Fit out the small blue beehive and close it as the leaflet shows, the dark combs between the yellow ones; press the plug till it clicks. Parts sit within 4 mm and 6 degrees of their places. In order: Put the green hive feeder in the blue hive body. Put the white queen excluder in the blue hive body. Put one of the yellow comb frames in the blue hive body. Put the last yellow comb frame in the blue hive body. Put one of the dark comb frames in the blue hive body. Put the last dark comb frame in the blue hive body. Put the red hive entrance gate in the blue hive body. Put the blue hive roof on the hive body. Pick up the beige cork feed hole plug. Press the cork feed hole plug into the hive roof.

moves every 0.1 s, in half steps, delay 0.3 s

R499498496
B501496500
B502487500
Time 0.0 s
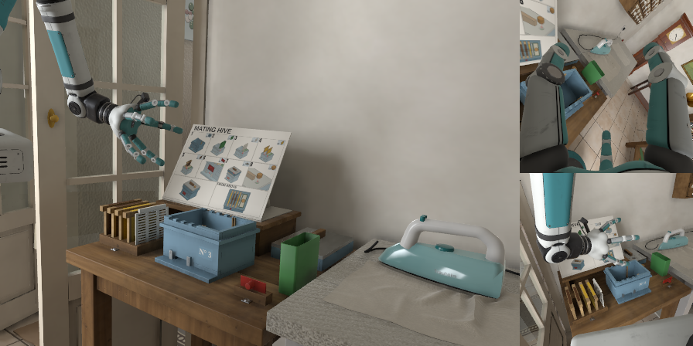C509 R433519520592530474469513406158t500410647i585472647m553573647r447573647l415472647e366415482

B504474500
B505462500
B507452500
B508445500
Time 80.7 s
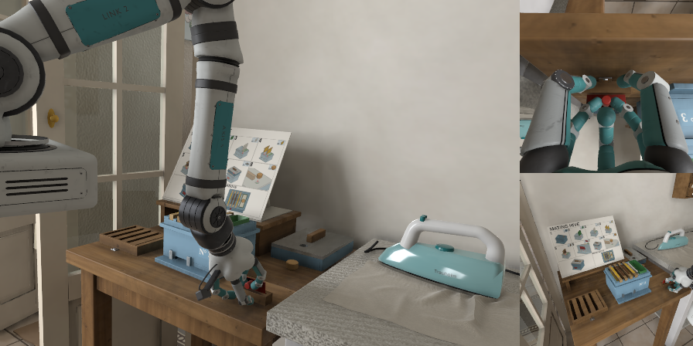C509 R496596466535578552486449585033t500462646i537488647m508511646r512483593l486495646e472446432

R500476498
R500484498
hold
hold
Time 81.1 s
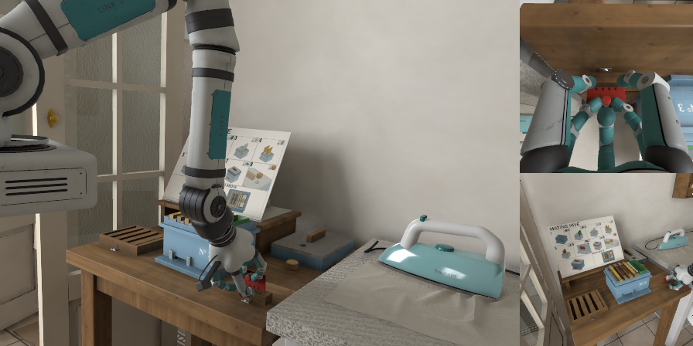C509 R496591466535578552486449585033t500462646i537488647m508511646r512483593l486495646e469441430

R487488506
R472476516
R450476530
R431482539500502502500
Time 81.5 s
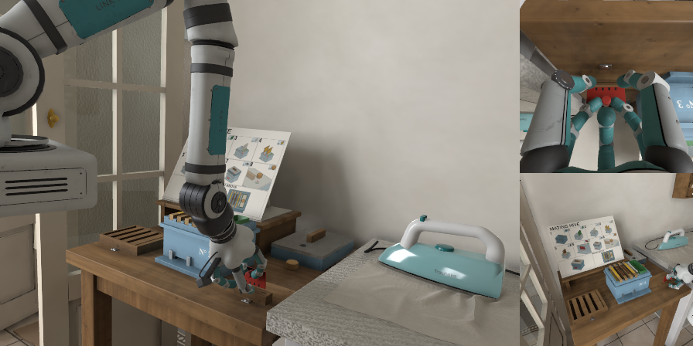C509 R496590466535578552486449585033t500462646i537488647m508511646r512483593l486495646e468440430

R420486547498504502500
R415490550498506502500
R413492552498506502500
R413494552499508504500
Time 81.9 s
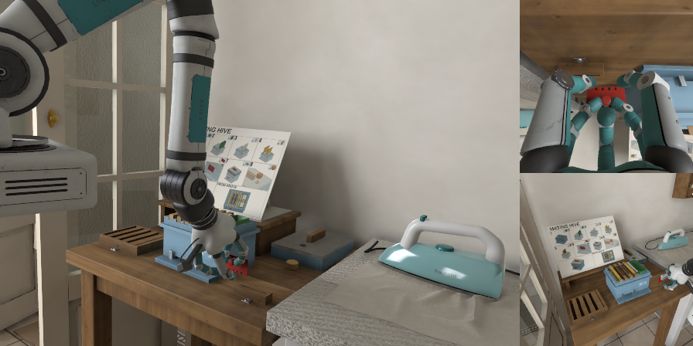C509 R484585473535578552488449585033t500462646i537488647m508511646r512483593l486495646e460435437

R413496552498506502500
R415498552498504502500
R419498555
R424498556
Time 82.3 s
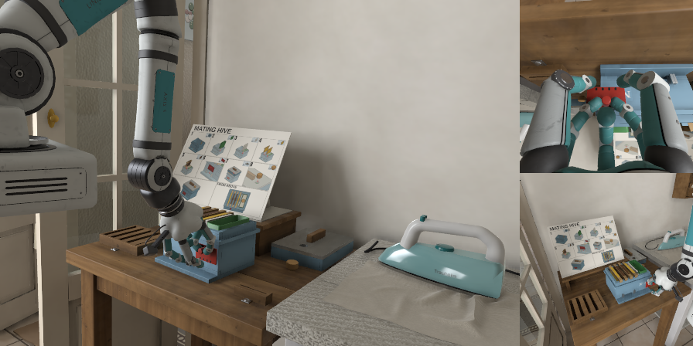C509 R464584485536580548494451587033t500462646i537488647m508511646r512483593l486495646e443432451

R441500552502498500500
R463504546502496502500
R490508538
R509508529
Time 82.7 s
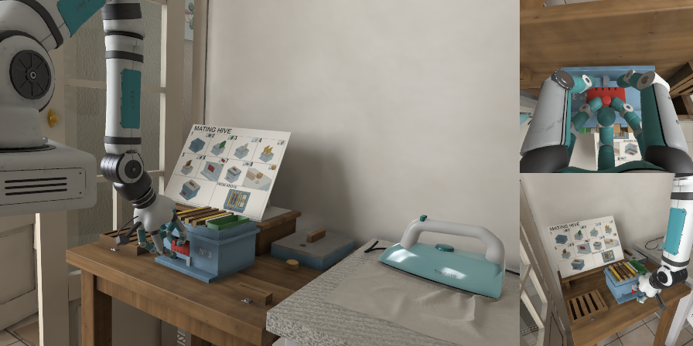C509 R447584498536580547495451587033t500462646i537488647m509511646r512483593l486495646e424432460

R510504515502500500500
hold
hold
hold
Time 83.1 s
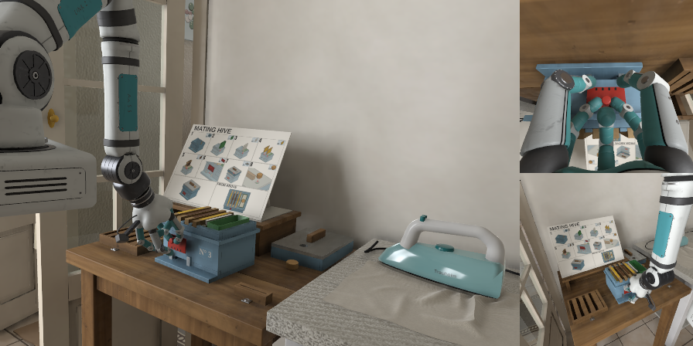C509 R445586506535580548494450587033t500462646i537488647m509511646r512483593l486495646e420435463

hold
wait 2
R502500500499500496500
R505504503499500492500
R507506505499498492500
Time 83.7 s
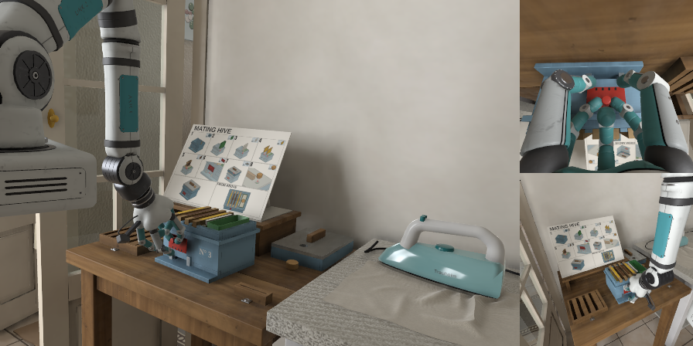C509 R445586506535580549494450586033t500462646i537488647m509511646r512483593l486495646e420435463

R507504505499498492500
R505504503499500492500
R502506502
R500504500500500498500
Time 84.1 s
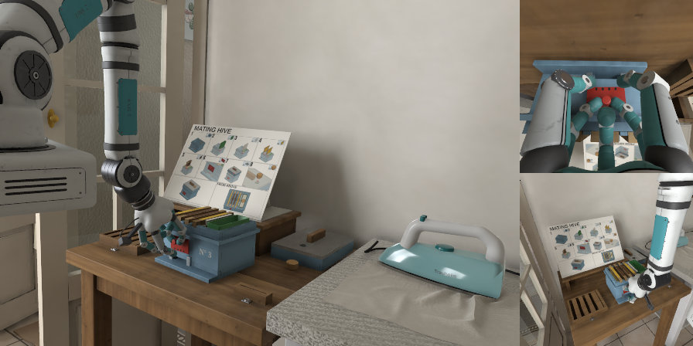C509 R446587508539578548491451587033t500462646i537488647m509511646r512483593l486495646e420437465

R498504498
R496504501
hold
R498502498
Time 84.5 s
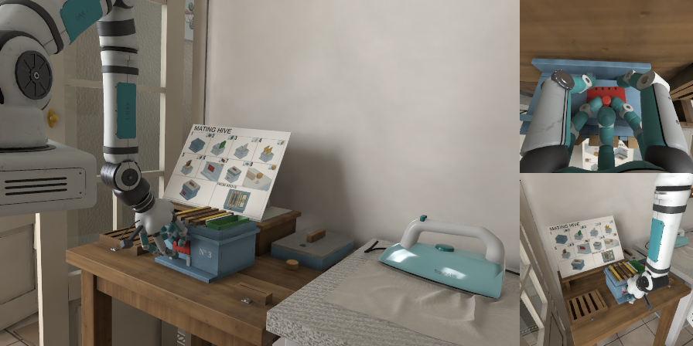C509 R447589508541577548489452587033t500462646i537488647m509511646r512483593l487495646e419439467

R500502498502500502500
R500502498
R501504496503500504500
R501504496
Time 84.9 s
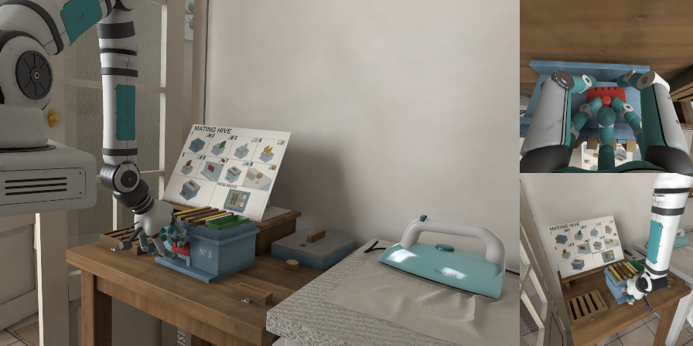C509 R446590509541578548489452587033t500462646i537488647m509511646r512483593l487495646e418440468

R501504496503500504500
R501504496503500504500
R501504496503498504500
R501506496503500504500
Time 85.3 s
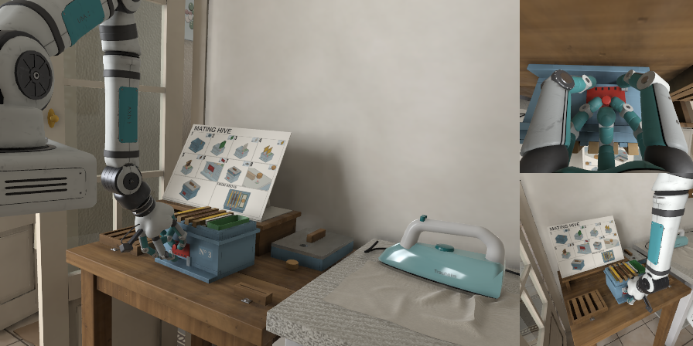C509 R447591509540578549490450586033t500462646i537488647m509511646r512483593l487495646e420441468

R501508496503500504500
R500512498
R502512498
R500508498
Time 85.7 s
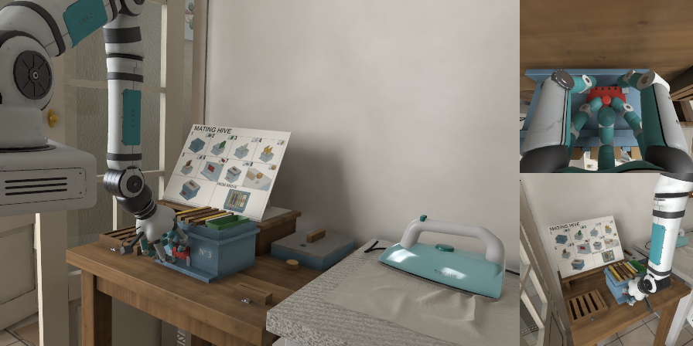C509 R447593508537578550492449585033t500462646i537488647m509511646r512483593l487495646e421442469

hold
hold
hold
Rm501502500l498499500
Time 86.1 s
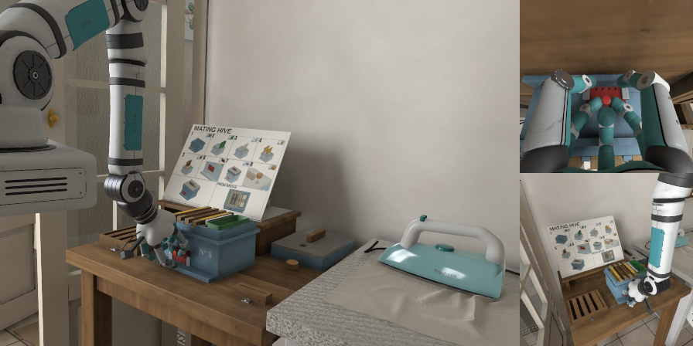C509 R447595508537578551492448585033t500462646i537488647m508511646r512483593l487495646e423445470

hold
Rm501502500l498499500
Rm502502500l498499500
Rl498500500
Rm501502500l497500500
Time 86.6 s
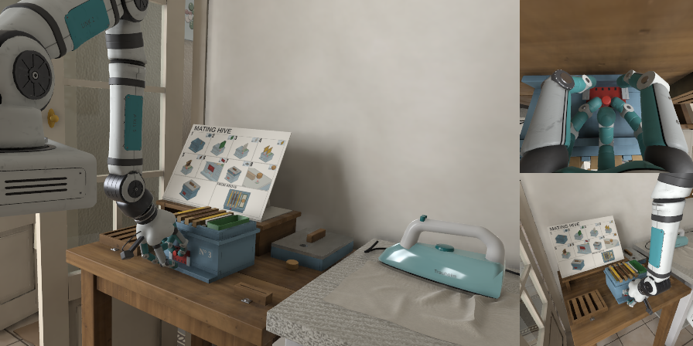C509 R447595508537578551492448585034t500462646i537488647m509512646r512483593l485495646e422445470

Rm501502500
Rm501502500l498499500
Rm501502500l498499500
Rm501502500l498499500
Rm501502500l497499500
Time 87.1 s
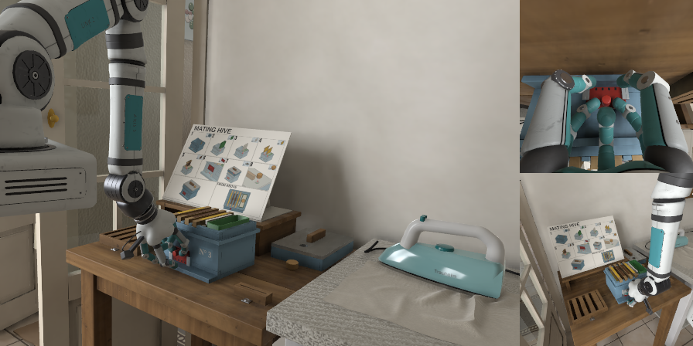C509 R447595508537578551492448585036t500462646i537488647m511515646r512483593l482494646e422445470

Rm502503500l497499500
R499494496m503505501l495499501
R494482487m503504501l496499501
R486468478
R487456480502504502500
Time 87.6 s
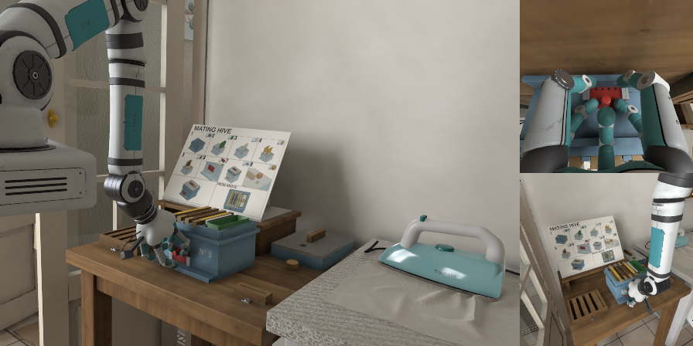C509 R447595508537578551492448585038t500462646i537488647m513518646r512483593l479493646e422445470

R492444487505510507500
R500422490509520517500
R506400487512532526500
R518390483515544534500
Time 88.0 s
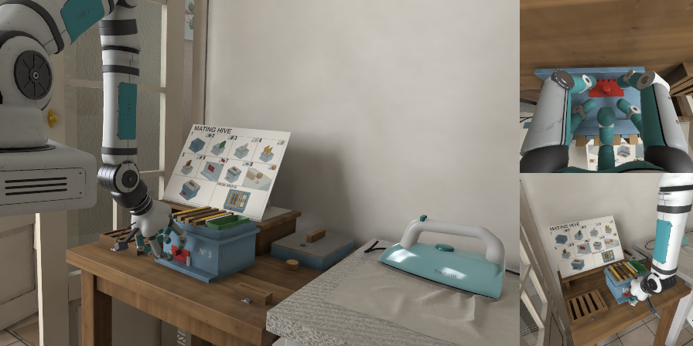C509 R445587505537578551494447585041t500461647i537488647m515521646r512483593l475492646e420439466

R529392481518552538500
R550414482520558537500
R568442483519560533500
R584470491519562531500
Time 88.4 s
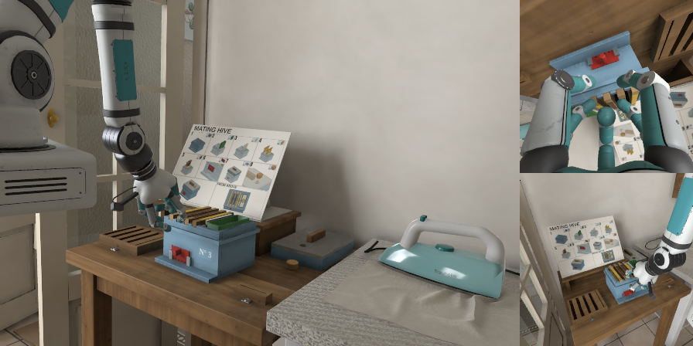C509 R447566502534580549529441575041t500461647i537488647m515521646r512483593l475492647e418420447

R593490500519564531500
R597500513521564529500
R599500527523564529500
R597498538527564528500
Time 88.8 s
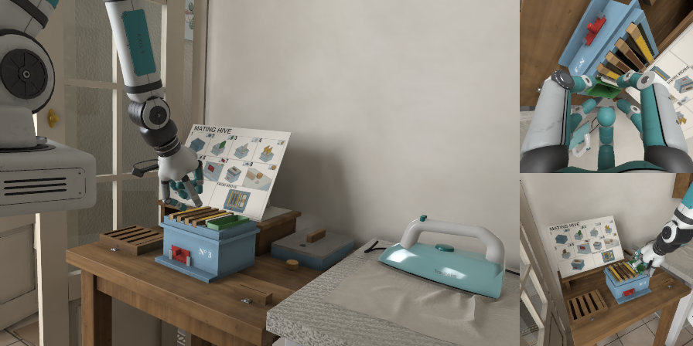C509 R463555500534582546573446542041t500461647i537488647m515521646r512483593l475492647e421411431

R596498544529564528500
R593498550529562530500
R591498555529560532500
R592498559531560532500
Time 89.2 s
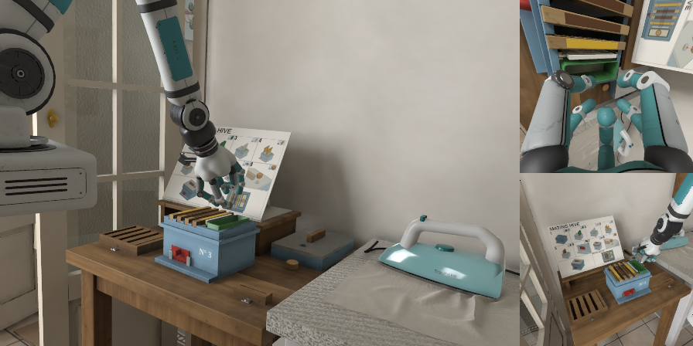C509 R485555507537582543592463491041t500461647i537488647m515521646r512483593l475492647e430416435

R592498561531558532500
R593500565531558534500
R595504568531558534500
R596516572529554532500
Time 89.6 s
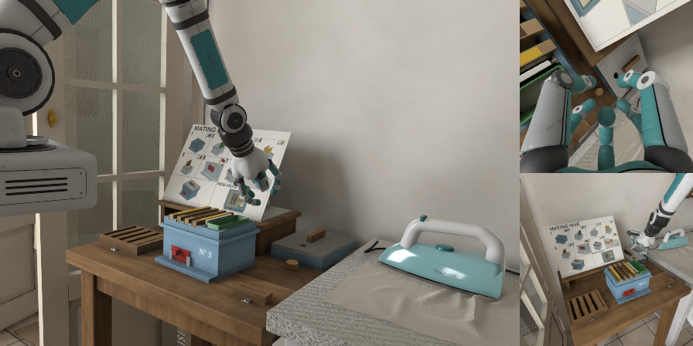C509 R506555520537582544582493443041t500461647i537488647m515521646r512483593l475492647e440424442

R594528571527552532500
R585548566525546529500
R576566557520540525500
R555582542515532520500
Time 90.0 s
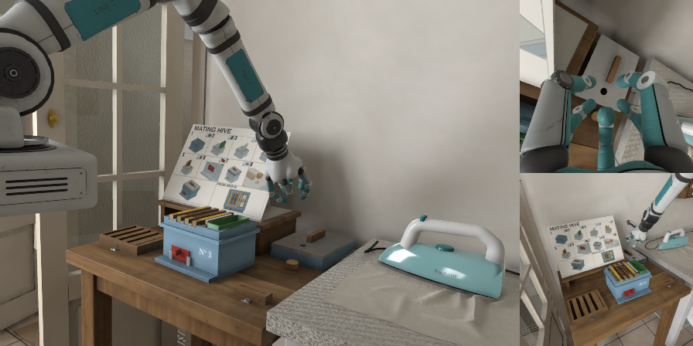C509 R528559536535581546548527416041t500461647i537488647m515521646r512483593l475492647e452438449

R535586529510522515500
R519572515505512509500
R507552507503504504500
R500526502
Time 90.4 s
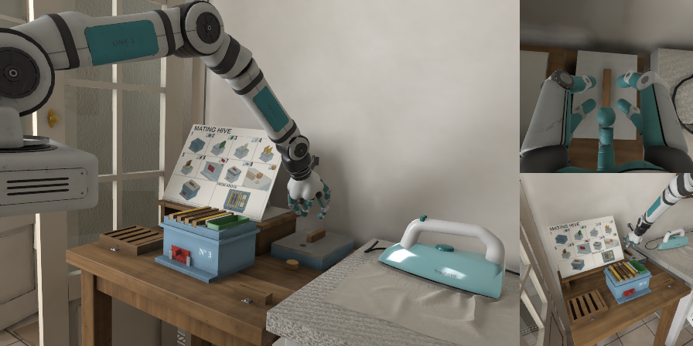C509 R543575547533582547516544412041t500461647i537488647m515521646r512483593l475492647e463462457

hold
hold
hold
hold
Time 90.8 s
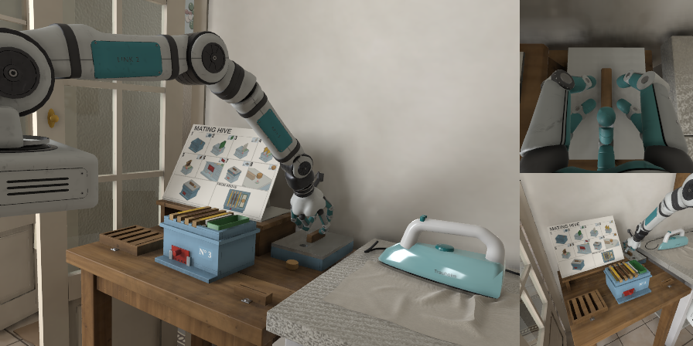C509 R545585549532582547511546412041t500461647i537488647m515521646r512483593l475492647e465475459

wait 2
R502510498
R504522499
R504524499
R502516502
R500506500
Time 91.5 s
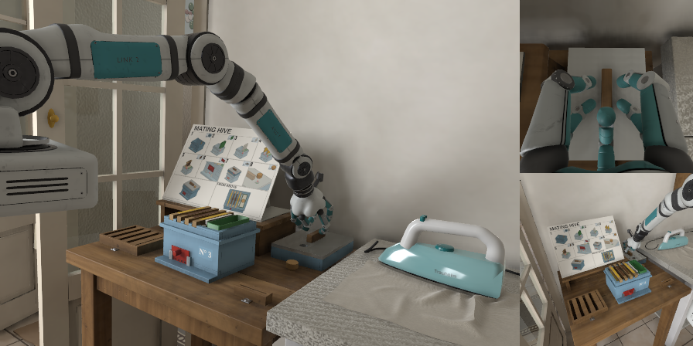C509 R545586550532582547512546412041t500461647i537488647m515521646r512483593l475492647e465476459

hold
hold
hold
hold
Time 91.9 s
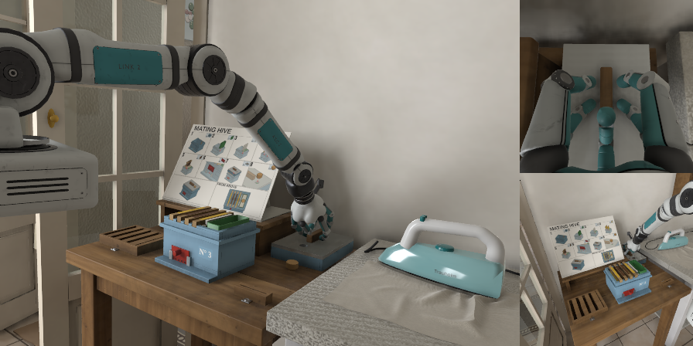C509 R545590550532582547512546412041t500461647i537488647m515521646r512483593l475492647e466481460

hold
R501496496
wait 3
Rm495494501l507502501
Rm495494500l508503500
Rm495493499l509503499
Rm493490497l511504497
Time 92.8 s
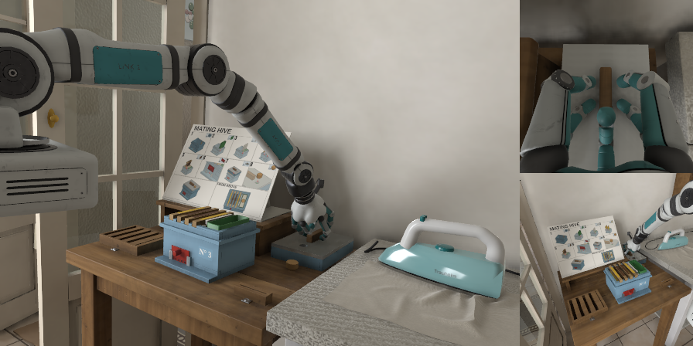C509 R545590550532582547512546412041t500461647i537488647m515521646r512483593l475492647e466481460

Rm493490496l512504496
Rm493490496l512504495
Rm491489494
hold
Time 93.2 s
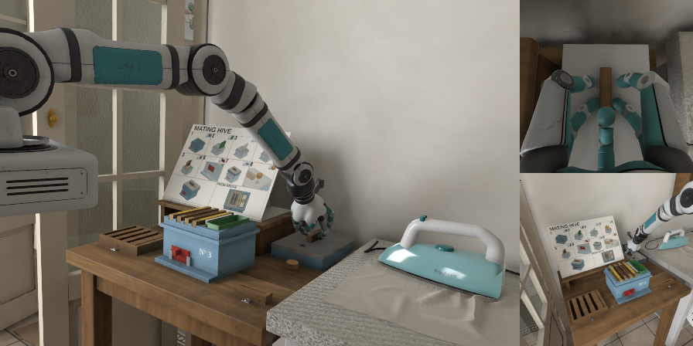C509 R545590550532582547512546412035t500461647i537488647m510514646r512483593l483494647e466481460

Rm491491493
Rl511506494
Rm491492494
hold
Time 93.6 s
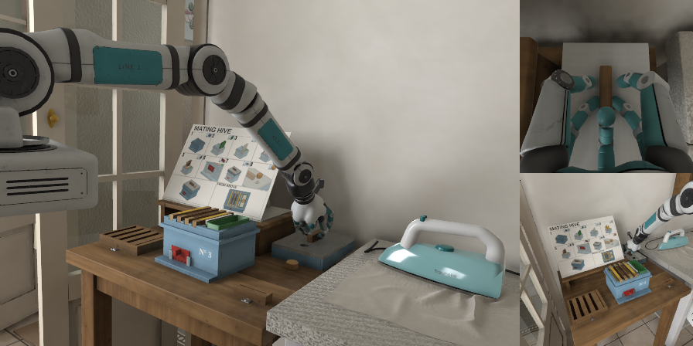C509 R546590550532582547512546412034t500462646i537488647m510511647r512483593l485493648e466481460

hold
R497490496
R497480496
R500468498
R500462498
R499460496
R499464496
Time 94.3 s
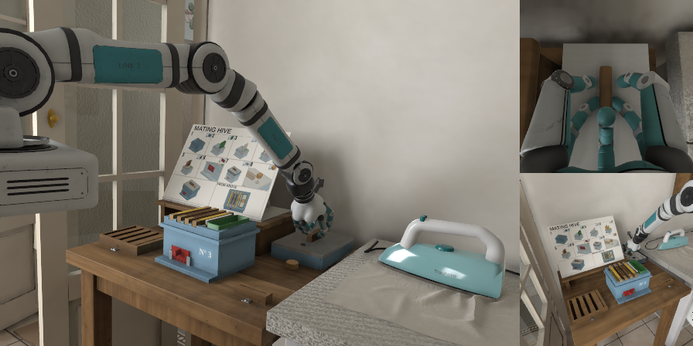C509 R545588550532582547512546412034t500462646i537488647m510512647r512483593l484494648e466479460

R499474496
R499490496
hold
hold
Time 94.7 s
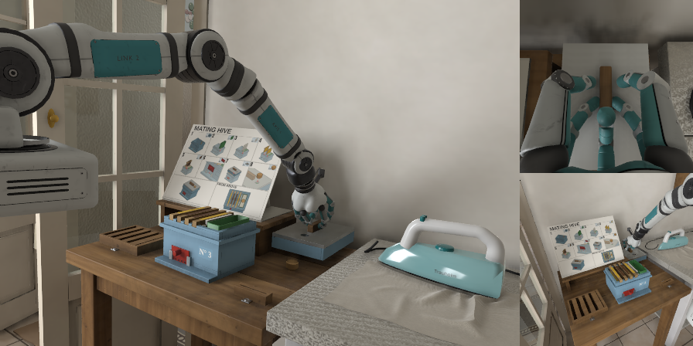C509 R545581550533582547512546412034t500462646i537488647m510512647r512483593l484494648e465474459

R499474496
R499448494
R499420492
R496404488
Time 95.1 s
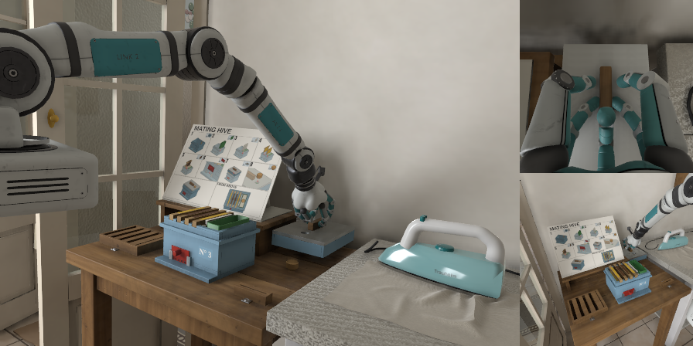C509 R545580550532582547512546412034t500462646i537488647m510512647r512483593l484494648e465473459

R494392485
R488392477500500502500
R485394468502498500500
R479400455502492500500
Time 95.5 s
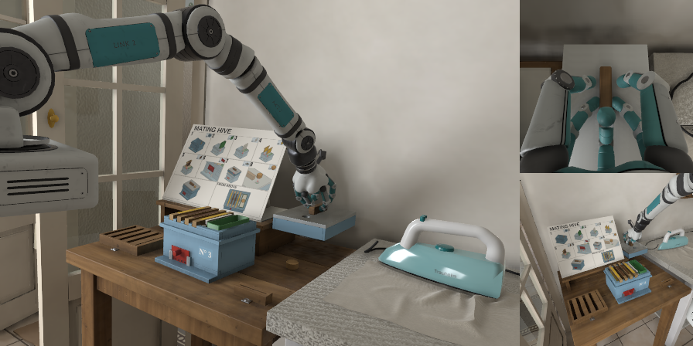C509 R545565549533582547512546412034t500462646i537488647m510512647r512483593l484494648e463461456

R474412437500486500500
R468430424498484502500
R458456411494480503500
R449480405492476503500
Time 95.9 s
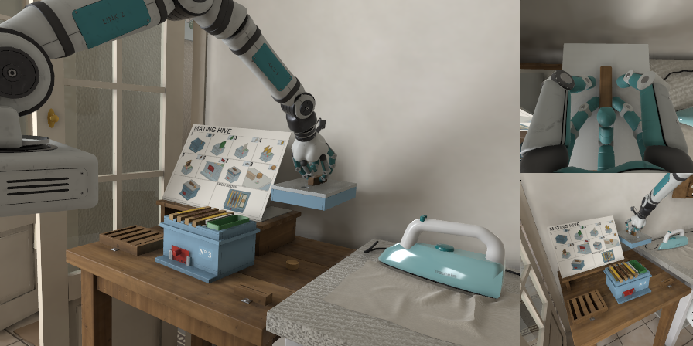C509 R542542543532581549514547413034t500462646i537488647m510512647r512483593l484494648e457443449

R438492410495470505500
R430498424495466505500
R426500443497462505500
R425500461499462504500
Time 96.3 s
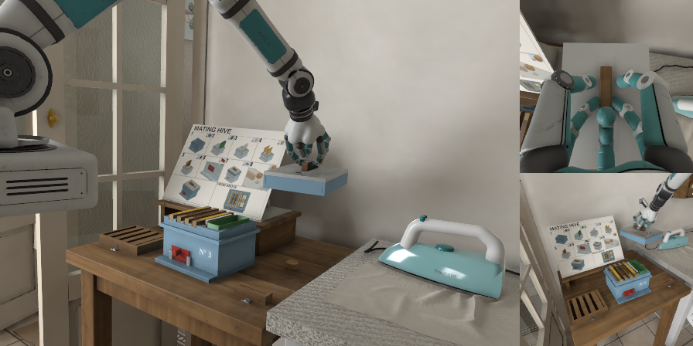C509 R533532524523583551527545415034t500462646i537488647m510512647r512483593l484494648e451427436

R426498479498462502500
R426498493500460502500
R430500503502460502500
R434500508502462502500
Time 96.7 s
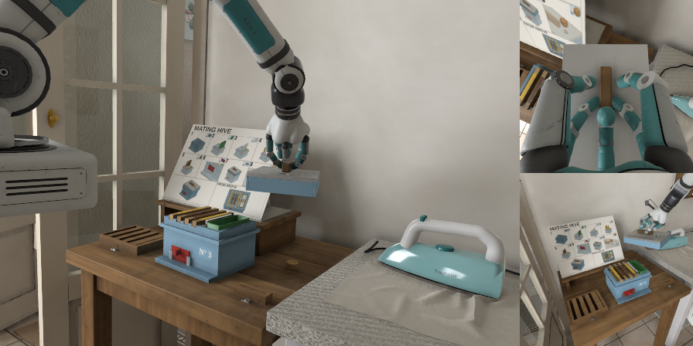C509 R516532512507584553548544424034t500462646i537488647m510512647r512483593l484494648e446419428

R437498512504462501500
R439496513504462499500
R442500515504462499500
R442504517504462501500
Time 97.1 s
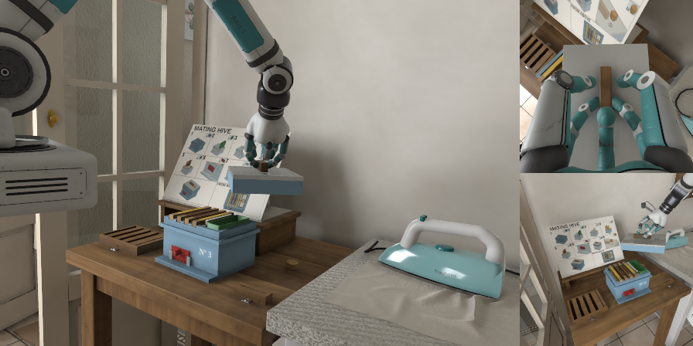C509 R500532512491584553568545441034t500462646i537488647m510512647r512483593l484494648e443418428

R440508519504462501500
R438514518504462499500
R440524515504462499500
R446536514502464500500
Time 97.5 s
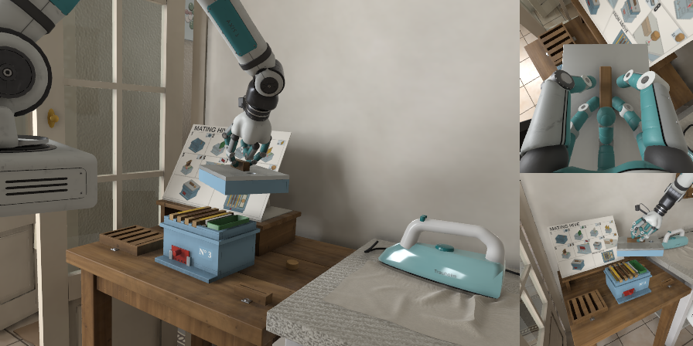C509 R486533516476582551582546465034t500462646i537488647m510512647r512483593l484494648e442418430

R455556513500466500500
R467570509500468500500
R481564505498478502500
R490546502498490502500
